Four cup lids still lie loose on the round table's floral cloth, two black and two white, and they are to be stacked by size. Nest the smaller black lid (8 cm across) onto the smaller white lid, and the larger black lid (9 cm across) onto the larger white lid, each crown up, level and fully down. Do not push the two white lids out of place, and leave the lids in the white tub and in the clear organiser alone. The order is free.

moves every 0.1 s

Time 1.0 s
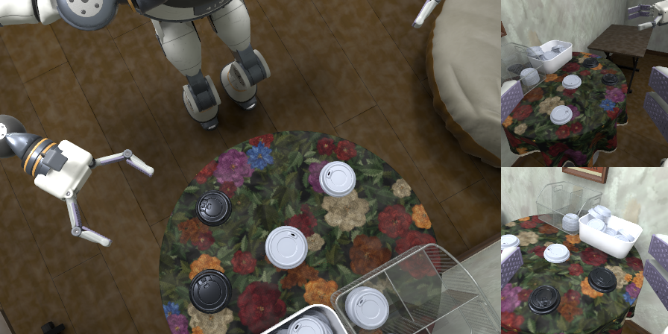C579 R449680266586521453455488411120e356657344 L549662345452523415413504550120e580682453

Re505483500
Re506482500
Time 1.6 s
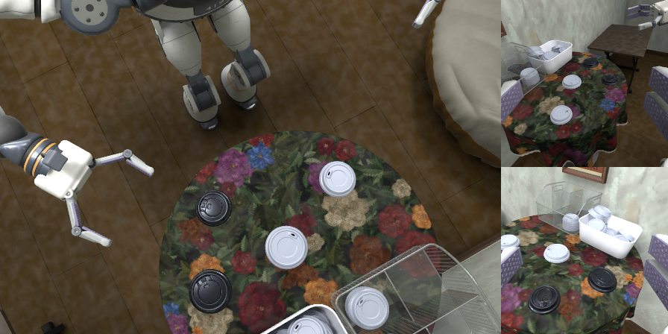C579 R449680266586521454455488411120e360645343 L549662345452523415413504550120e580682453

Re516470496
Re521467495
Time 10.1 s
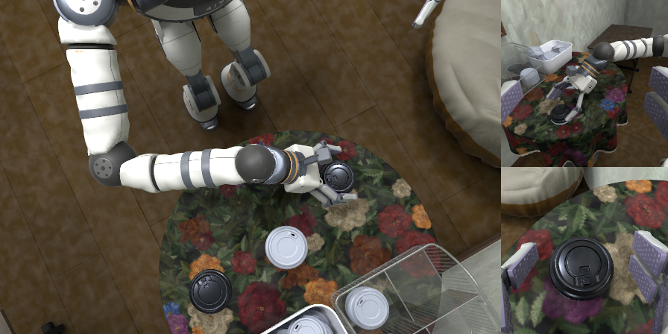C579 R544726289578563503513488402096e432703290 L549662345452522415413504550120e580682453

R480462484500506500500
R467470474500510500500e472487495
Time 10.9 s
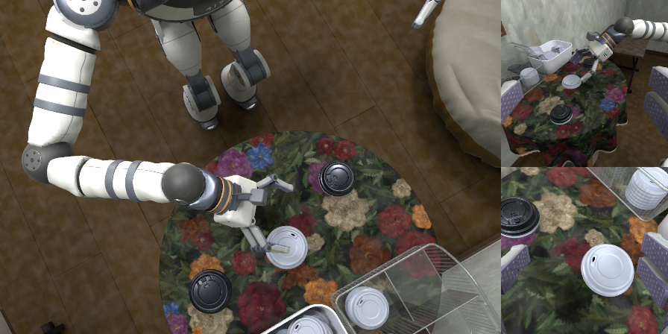C579 R511716263576561479482488402110e405696290 L549662345452522415413504550120e580682453

R451503462500513500500e464493512
R451505462500513500500e466493513
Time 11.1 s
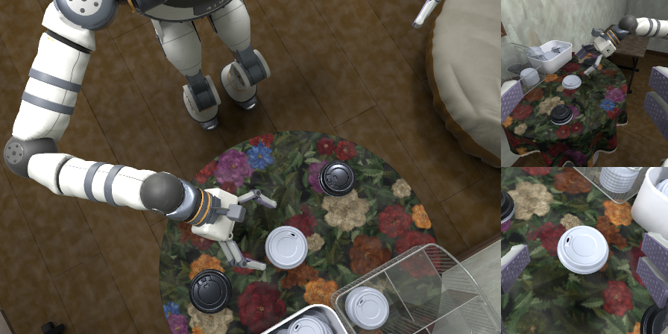C579 R501716256574561472474488404110e398695292 L549662345452522415413504550120e580682454

R452507463500513500500e468489513
R452507463500513499500e471485513
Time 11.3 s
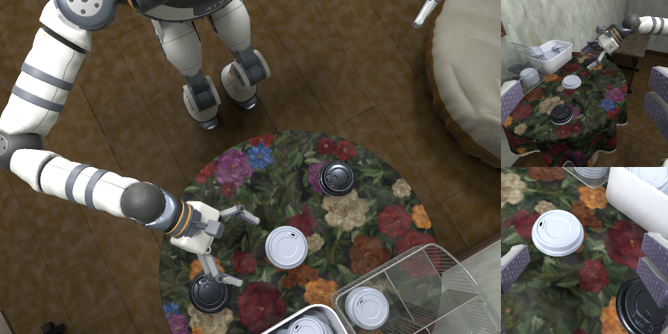C579 R492718248571561465465488407110e391693295 L549662345452522415413504550120e580682453

R453509464500513499500
R457509467500512500500
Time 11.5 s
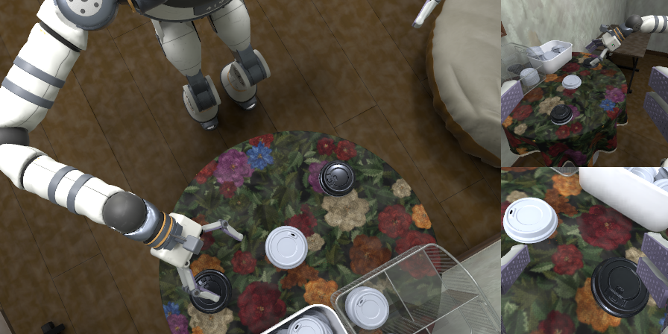C579 R483719241569560459457489410110e386690297 L549662345452522415413504550120e580682454

R462509470500511500500
R472508478500508500500
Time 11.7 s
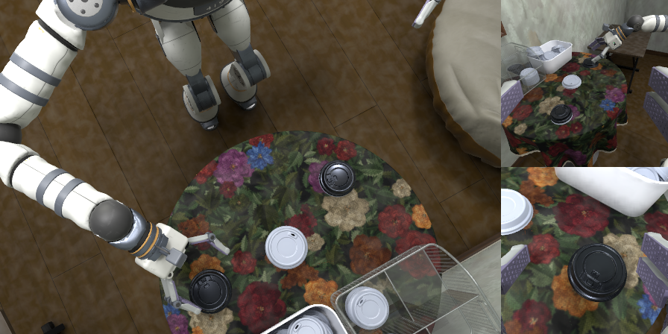C579 R475721235566560455451489414110e383689299 L549662345452522415413504550120e580682454

R481507486500506500500
R491504493
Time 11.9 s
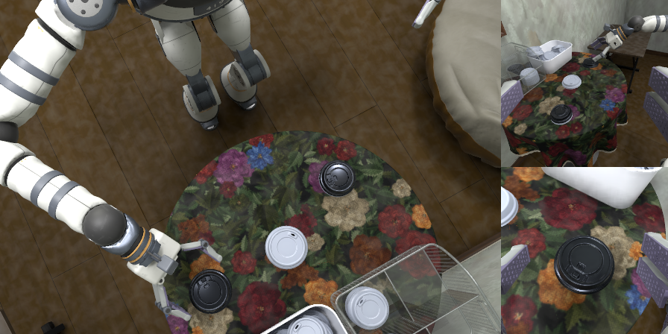C579 R473722233565560453449489415110e381688300 L549662345452522415413504550120e580682454

hold
hold
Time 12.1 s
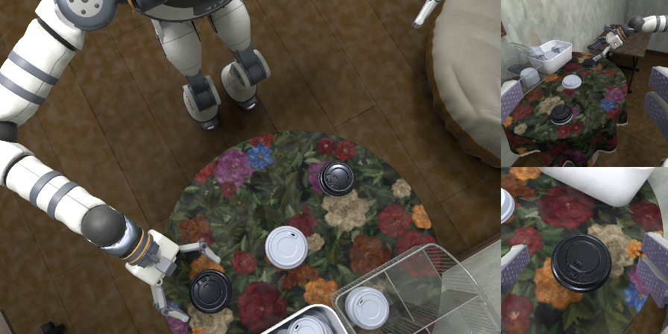C579 R472722232564560453448489415110e381688300 L549662345452522415413504550120e580682453

hold
hold
R504508497500500500497
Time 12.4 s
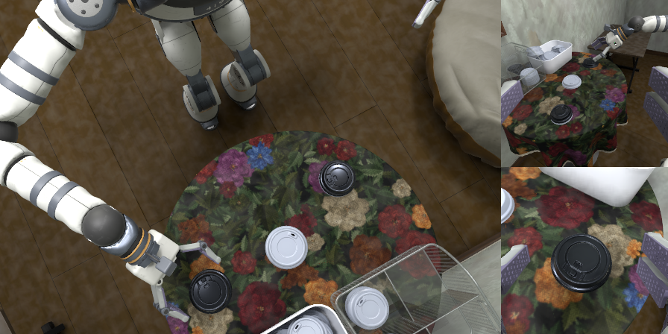C579 R472723232564560453448489415110e381688300 L549662345452522415413504550120e580682453

R508517494
R510524493
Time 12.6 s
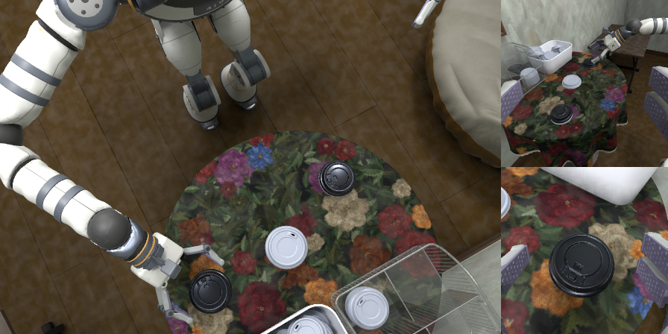C579 R474727231564560453448489415107e383690299 L549662345452523415413504550120e580682453

R509523494
R506519495
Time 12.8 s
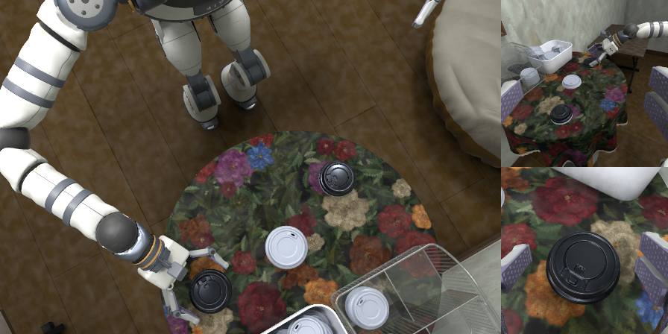C579 R476731230564560453448489415107e385692298 L549662345452523415413504550120e580682453

R503513497
R502507499
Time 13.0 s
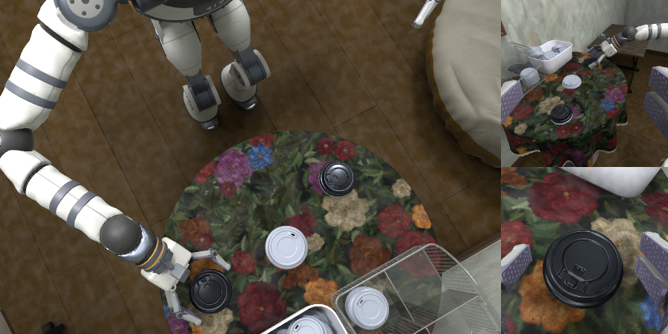C579 R476733229564560453448489415107e386693298 L549662345452523415413504550120e580682453

hold
hold
R499500500500500500478
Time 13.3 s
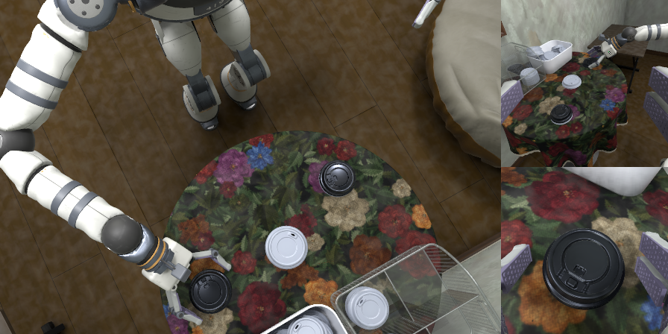C579 R477734229564560453448489415107e386693298 L549662345452523415413504550120e580682453

hold
R500500500
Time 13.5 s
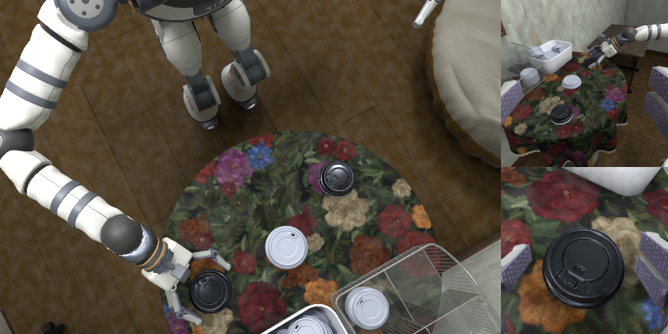C579 R476734229564560453448489415107e386693298 L549662345452522415413504550120e580682453

hold
hold
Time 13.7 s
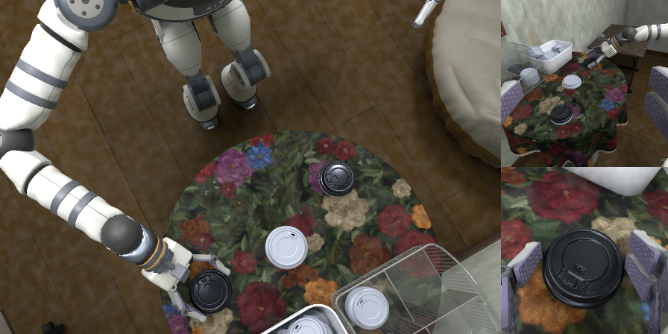C579 R476734229564560453448489415086e386693298 L549662345452522415413504550120e580682453

hold
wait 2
R500501500
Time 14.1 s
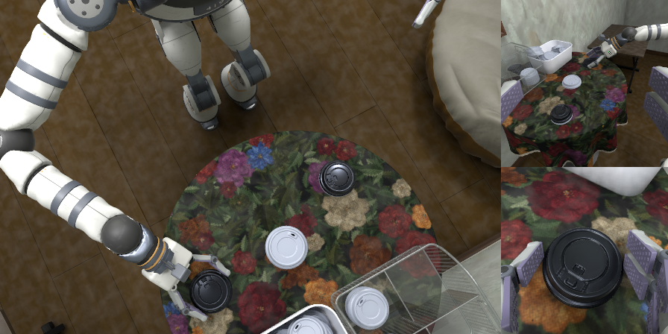C579 R476734229564560453448489415085e386693298 L549662345452522415413504550120e580682453

R500503500
R500504500e501505501
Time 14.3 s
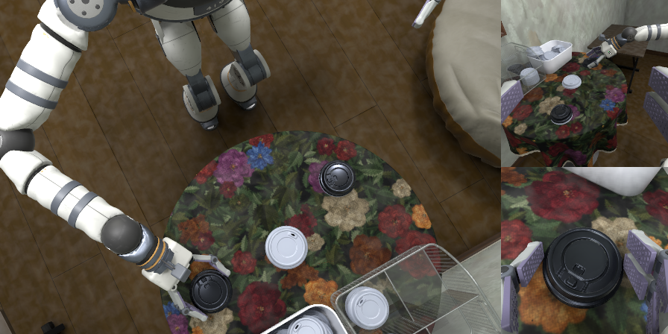C579 R476734229564560453448489415085e386693298 L549662345452522415413504550120e580682453

hold
R500504500500500501500
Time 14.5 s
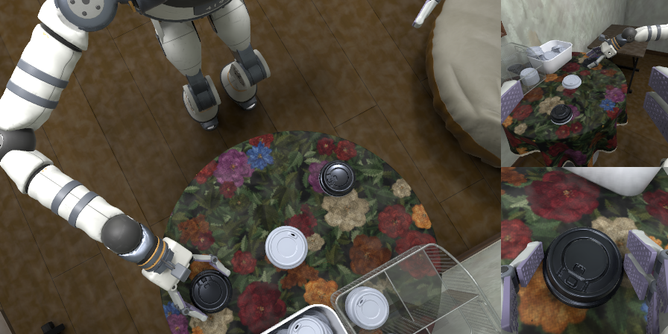C579 R476734229565560452448489415086e386694298 L549662346452522415413504550120e580682454

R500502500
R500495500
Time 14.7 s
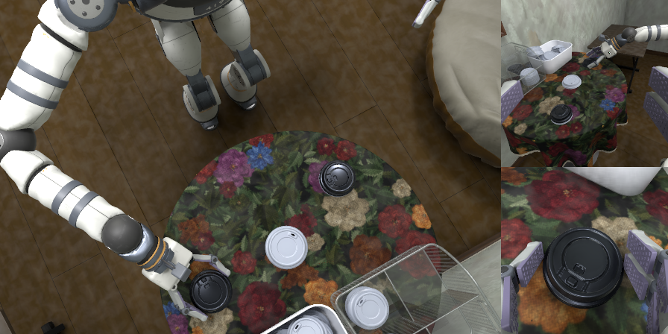C579 R476734229564560452448488415086e387694298 L549662346452522415413504550120e580682454

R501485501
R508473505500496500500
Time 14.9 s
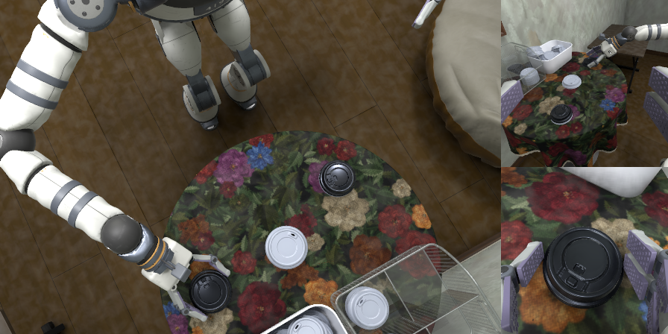C579 R477732229564560452448489415085e386693298 L549662345452523415413504550120e580682453

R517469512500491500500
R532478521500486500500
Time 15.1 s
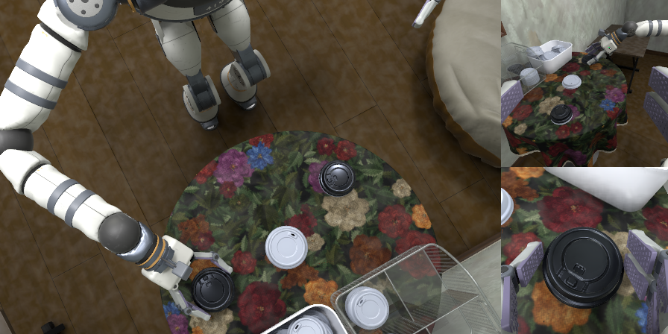C579 R479726231566560456453488413086e387691297 L549662345452522415413504550120e580682453

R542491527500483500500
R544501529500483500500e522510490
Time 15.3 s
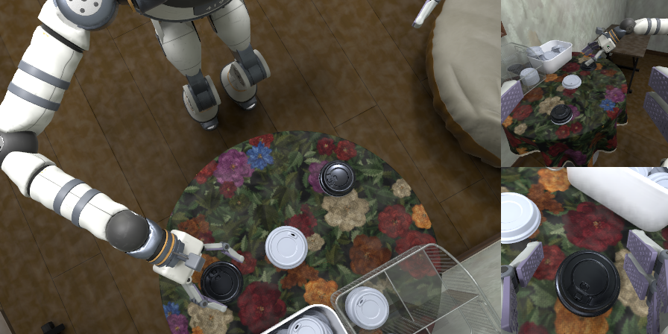C579 R487723237571560464463488408086e390692295 L549662345452523415413504550120e580682453

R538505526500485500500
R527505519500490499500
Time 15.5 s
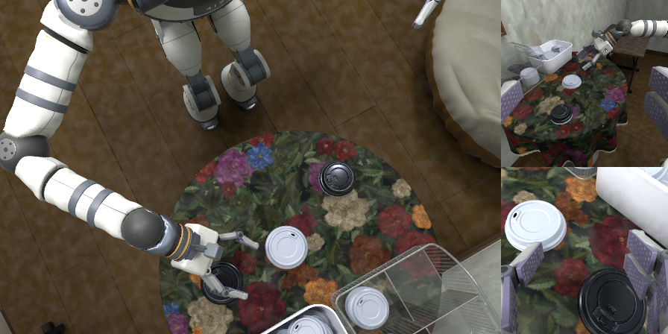C579 R495724242574561471473488404086e395694293 L549662345452523415413504550120e580682453

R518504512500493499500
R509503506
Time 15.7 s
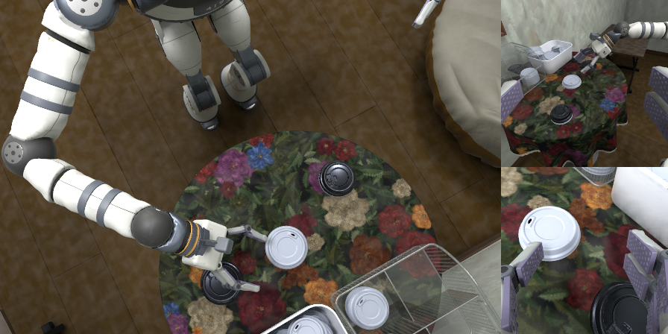C579 R499725245576560475478488403085e397695293 L549662345452523415413504550120e580682453

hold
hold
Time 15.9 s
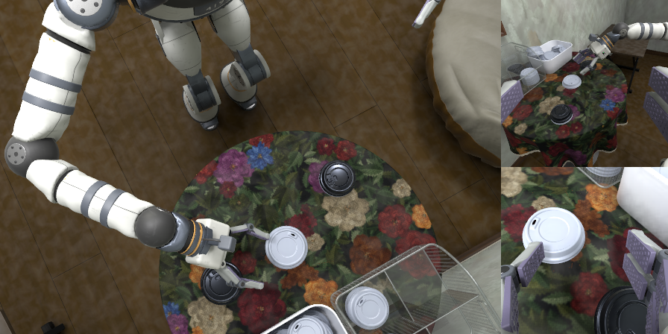C579 R500725246576560476479488403085e398695292 L549662345452523415413504550120e580682453

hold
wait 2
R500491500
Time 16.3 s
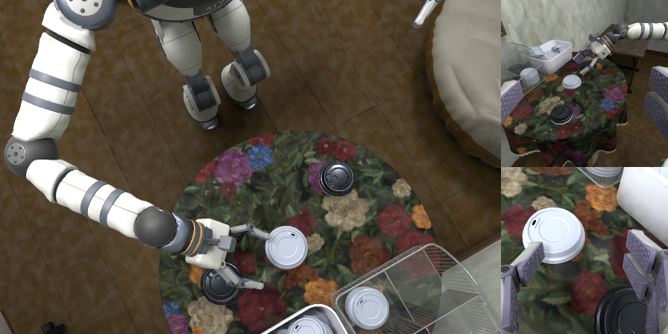C579 R500725246576560476479488403085e398695292 L549662345452522415413504550120e580682453

R497483499500500500525
R485481494500502500500
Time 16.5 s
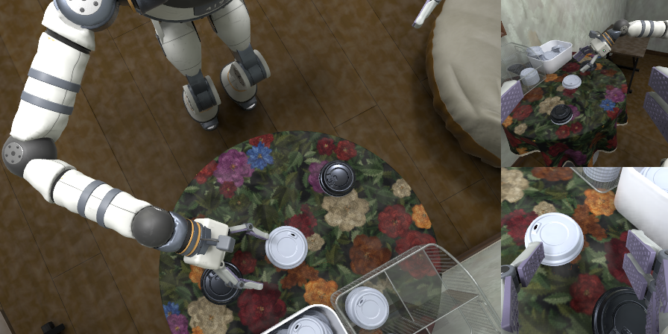C579 R499721245576560476478488403085e397694292 L549662345452522415413504550120e580682453

R471486489500505500500
R463495486500510500500
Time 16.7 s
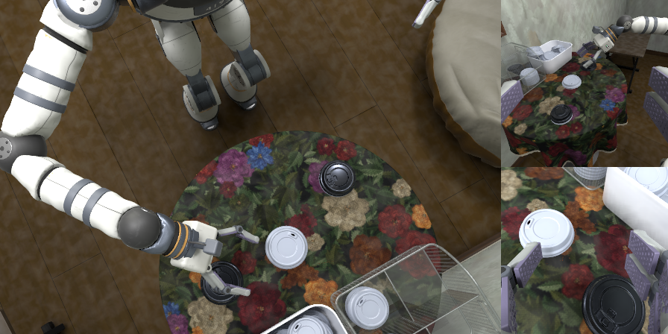C579 R493719243575560472474488404097e393691293 L549662345452522415413504550120e580682453

R463502485500514500500
R467507487500515500500
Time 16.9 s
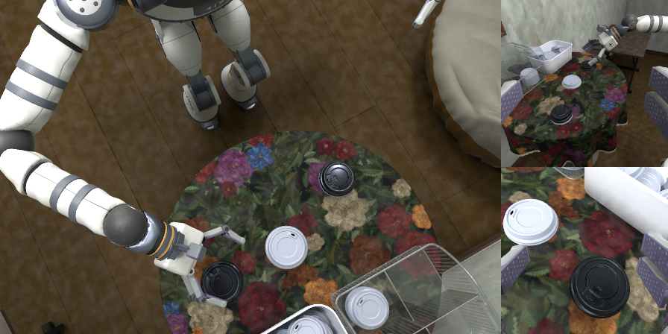C579 R485720239572560464464488407110e388690296 L549662346452522415413504550120e580682453

R473507490501513500500
R481507493501509500500
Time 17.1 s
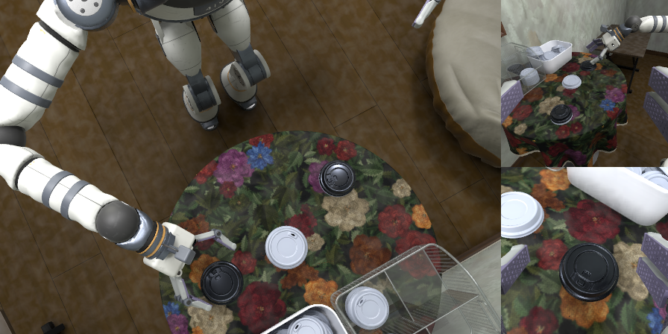C579 R480721238569560459456489411110e385689298 L549662345452522415413504550120e580682453

R488506495500506500500
R494504497
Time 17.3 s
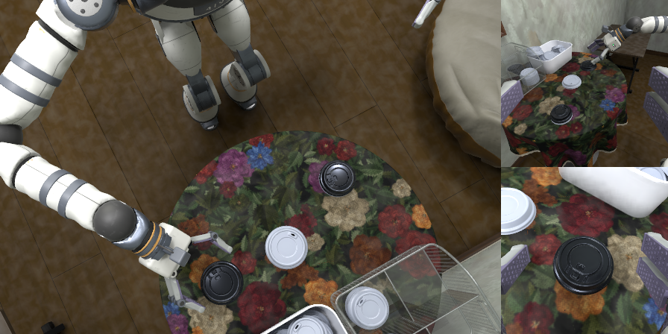C579 R478722237568560457454489412110e383689299 L549662345452522415413504550120e580682453

hold
hold
hold
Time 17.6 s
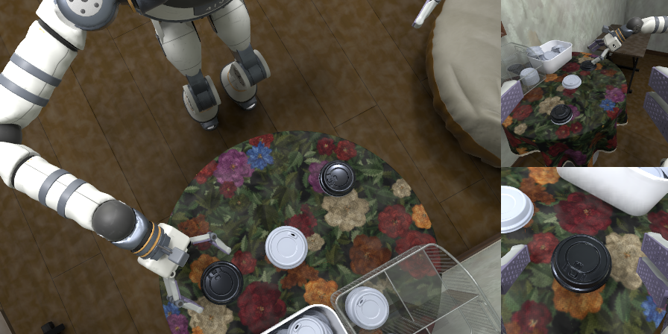C579 R478722237567560456453489412110e383689299 L549662345452522415413504550120e580682453

R505508497500501500497
R509517494
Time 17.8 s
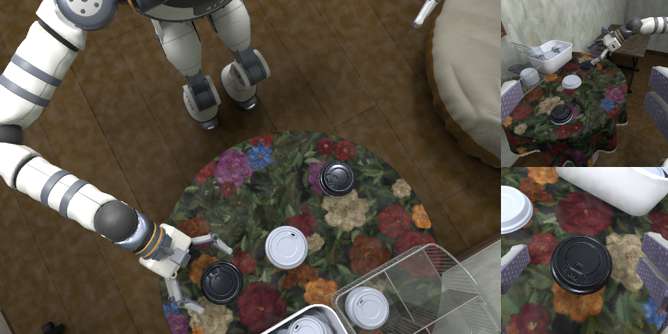C579 R479724236567560456453489413110e383689299 L549662346452522415413504550120e580682453

R510524493e513515495
R509523494
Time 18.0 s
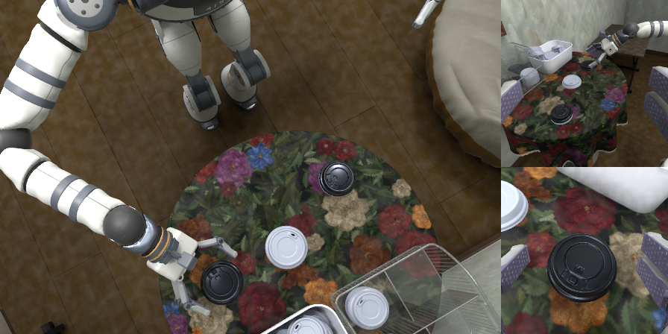C579 R481729234567560456452489413108e386692298 L549662345452523415413504550120e580682453

R506519496
R504513497
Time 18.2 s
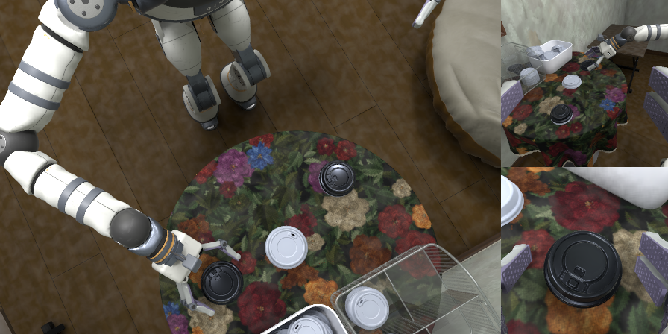C579 R482733234567560456452489413107e388694297 L549662345452523415413504550120e580682453

R501507499
hold
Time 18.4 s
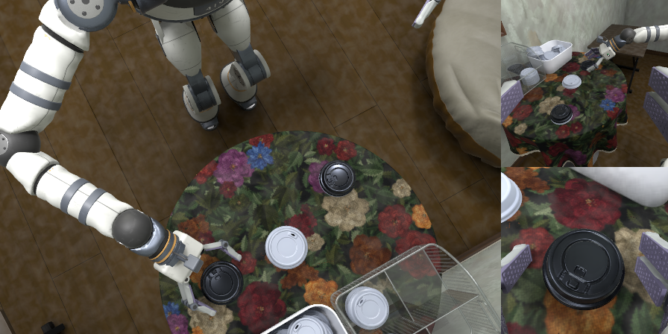C579 R482734234567560456452489413107e388695297 L549662345452523415413504550120e580682453

hold
R500500500500500500478
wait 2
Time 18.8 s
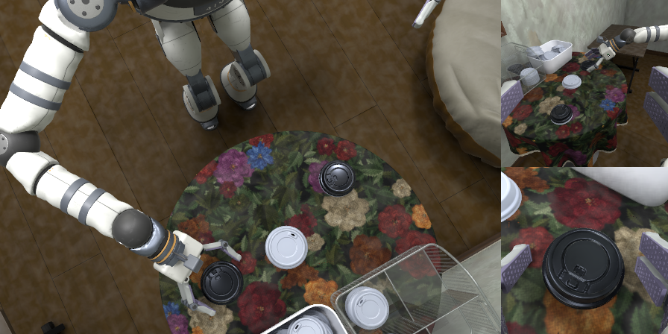C579 R482734234567560456452489413107e388695297 L549662345452522415413504550120e580682453

hold
hold
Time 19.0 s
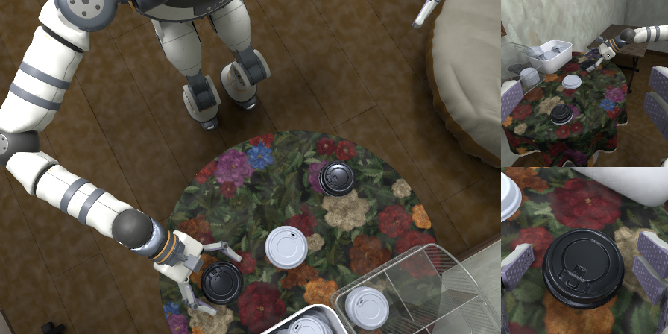C579 R482734234567560456452489413094e388695297 L549662345452522415413504550120e580682453

hold
R500500500
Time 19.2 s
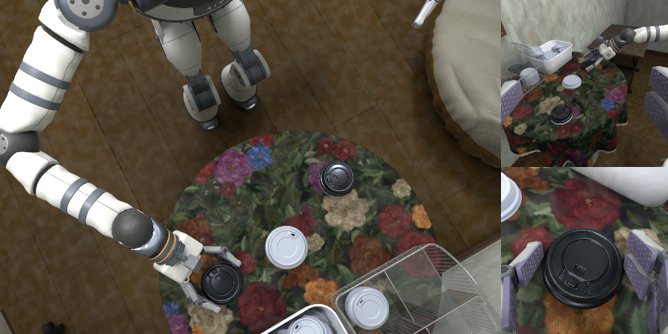C579 R482734234567560456452489413086e388695297 L549662345452522415413504550120e580682453

hold
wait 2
R500501500
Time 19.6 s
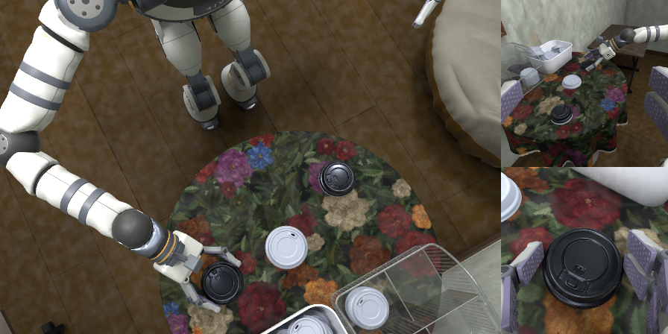C579 R482734234567560456452489413085e388695297 L549662345452522415413504550120e580682453

R500503500
R500504500
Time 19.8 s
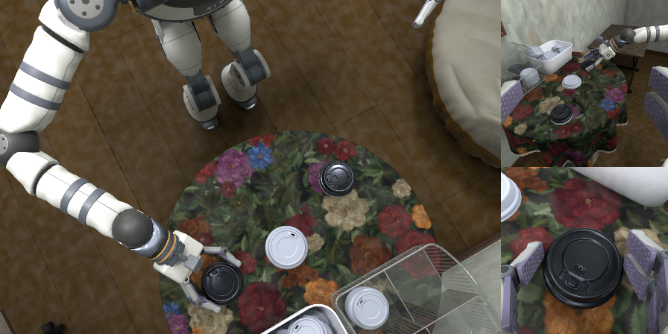C579 R482734233567560456452488413085e388695297 L549662346452522415413504550120e580682453

R500504500
R500504500
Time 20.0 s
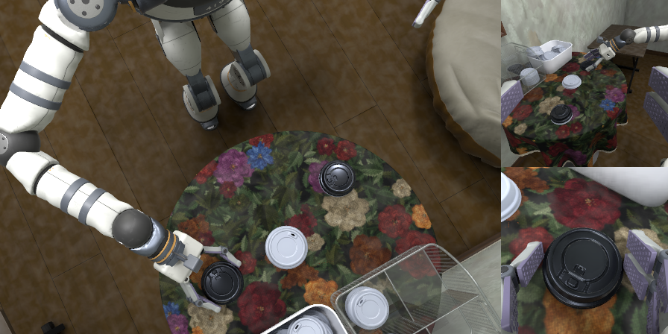C579 R482734233567559455452488413085e388695297 L549662346452522415413504550120e580682453

R500503500
R500496500
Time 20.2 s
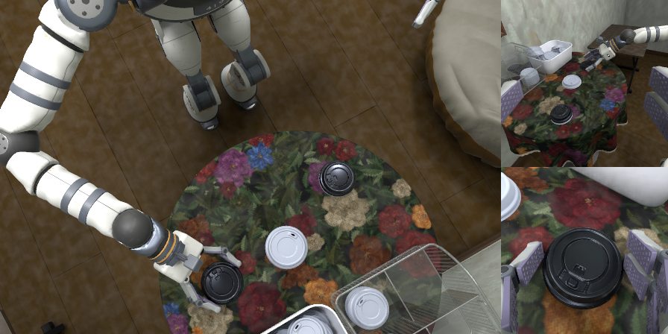C579 R482734233567559455452488413086e388695297 L549662346452522415413504550120e580682453

R501487501501499501500
R504475503500497500500
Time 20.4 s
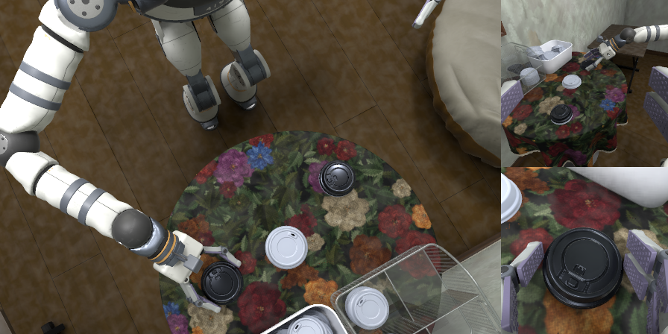C579 R483732234567560456453489413085e388694297 L549662345452523415413504550120e580682453

R509471507500494500500
R522479514500489500500
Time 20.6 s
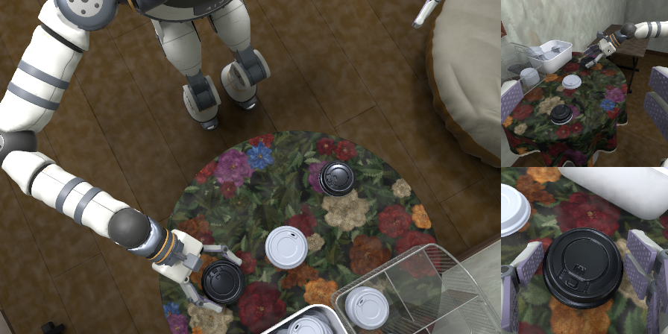C579 R484726235568560458456488411085e388692296 L549662346452522415413504550120e580682453

R533490521500485500500
R535499523500485500500e519509492
